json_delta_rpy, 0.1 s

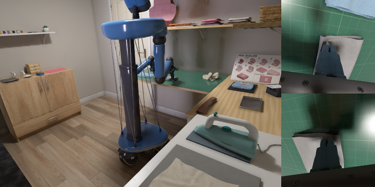R 442 -147 847, 35 1 -94, -94 -3 -35, 2. L 434 96 847, 35 1 -94, 94 3 35, 2. Base. Camera -1202 -1094 1380, 70 62 -36, 65 -76 -6

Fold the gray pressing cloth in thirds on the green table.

{"right": {"position": {"x": -0.7, "y": 0.0, "z": -3.3}, "rotation": {"roll": 0.0, "pitch": 0.6, "yaw": 0.0}, "grip": 0.00}, "left": {"position": {"x": 0.3, "y": 0.0, "z": -4.3}, "rotation": {"roll": 0.0, "pitch": 0.5, "yaw": 0.0}, "grip": 0.03}}
